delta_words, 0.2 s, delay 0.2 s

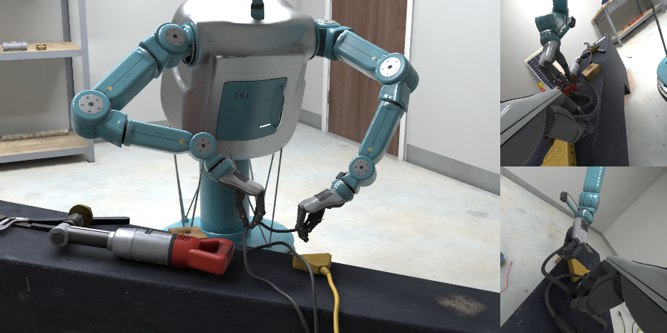R 5 605 1657, 9 100 -2, 95 -9 -29, 4, tips 15 32 126, 21 52 126, 1 50 126. L 142 662 1708, -23 97 3, 89 20 40, 0, tips 14 -57 117, 20 -42 120, 4 -48 124. Camera 1101, 0 27 96, 100 0 0

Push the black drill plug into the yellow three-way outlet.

R right 22 up 17 away 17 tipaway 2 cw 10 tipleft 5 close 4t504533486i498481491m504490494 L right 11 up 18 near 5 tipaway 0t508475481i498517489m501513492
